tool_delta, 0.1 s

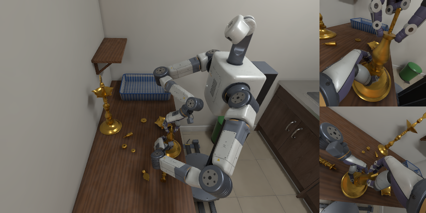R 95 741 670, 0 100 -2, -99 1 14, 23, tips 15 27 124, 24 63 126, 6 66 125, -10 43 56, -22 42 51. L 91 870 669, 61 64 47, 55 9 -83, 38, tips 15 -21 124, 24 -78 125, 7 -72 125, -10 -43 56, -22 -42 51. Base. Camera 1721, 2 64 76, 100 -4 0

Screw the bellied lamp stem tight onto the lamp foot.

R496501500499498536485t498511497i499494498m500495498r500500500l500500500 L500499500500500499486t504471491i498514498m498518493r500500500l500500500 B500500500
